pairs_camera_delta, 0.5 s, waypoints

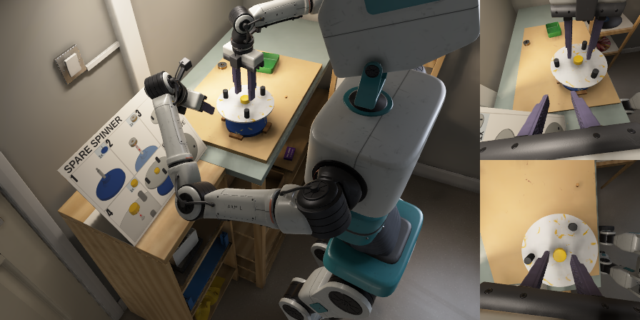R 16 -226 1251, 5 67 74, 75 47 -47, 49. L -118 -165 1172, 32 8 94, 90 30 -33, 50. Base. Camera 1783, -5 -67 -74

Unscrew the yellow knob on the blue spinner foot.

R: position x=+2 y=+17 z=+20 grip=-3 | L: position x=+0 y=+0 z=+0 rotation rx=-0.1 ry=-0.1 rz=-0.1 | base forward=+0 left=+0 turn_left=+0.0
